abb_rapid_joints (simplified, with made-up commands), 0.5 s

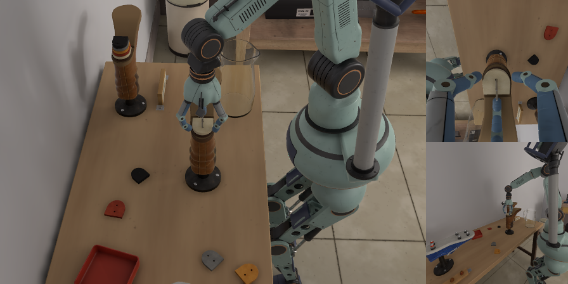R joints -29 1 111 -4 61 62, 343 187 256, 1 1 -100, 86 -52 0, 60, tips 0 -39 147, 33 19 147, -33 19 147. Torso joints 277. Base. Camera 315 1066 1144, 0 -67 -74, -100 -1 1
MoveAbsJ [-29.1,1.1,110.7,-4.1,60.8,62.0], v10, fine, tool0;
g_MoveTo 60.3;
Set_thumb [0.0,-39.1,146.8];
Set_index [32.6,19.1,146.8];
Set_middle [-32.6,18.8,146.5];
Set_torso [276.6];
Set_base [0.0,0.0,0.0];

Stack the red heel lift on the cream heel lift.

MoveAbsJ [-29.5,0.6,109.1,-4.5,63.2,62.2], v30, fine, tool0;
g_MoveTo 65.2;
Set_thumb [0.0,-40.4,146.8];
Set_index [34.5,20.3,146.9];
Set_middle [-34.5,20.0,146.6];
Set_base [-0.1,0.0,0.0];
